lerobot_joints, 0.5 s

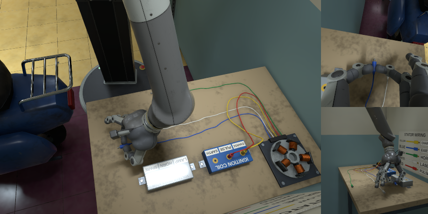R joints -23 64 3 83 -58 61 -158, 628 126 56, 6 -50 -86, -95 -28 10, 4, tips 0 -15 158, 30 94 176, 0 12 161, -30 97 175. Torso joints 882. Camera 824 208 674, -47 6 -88, 5 100 4
{"j1.pos": -23.3, "j2.pos": 63.9, "j3.pos": 3.2, "j4.pos": 83.1, "j5.pos": -57.7, "j6.pos": 60.8, "j7.pos": -158.0, "grip.pos": 3, "thumb_x.pos": 0.0, "thumb_y.pos": -15.3, "thumb_z.pos": 157.9, "index_x.pos": 30.3, "index_y.pos": 94.0, "index_z.pos": 176.4, "middle_x.pos": 0.0, "middle_y.pos": 12.0, "middle_z.pos": 161.0, "ring_x.pos": -30.3, "ring_y.pos": 96.8, "ring_z.pos": 175.2, "t1.pos": 882.3}

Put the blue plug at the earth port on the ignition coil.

{"j1.pos": -9.5, "j2.pos": 54.1, "j3.pos": 17.1, "j4.pos": 90.0, "j5.pos": -42.5, "j6.pos": 44.6, "j7.pos": -151.6, "grip.pos": 0, "thumb_x.pos": 0.0, "thumb_y.pos": 3.6, "thumb_z.pos": 145.0, "index_x.pos": 30.3, "index_y.pos": 93.6, "index_z.pos": 177.0, "middle_x.pos": 0.0, "middle_y.pos": -19.2, "middle_z.pos": 137.1, "ring_x.pos": -30.3, "ring_y.pos": 93.8, "ring_z.pos": 176.6, "t1.pos": 882.3}
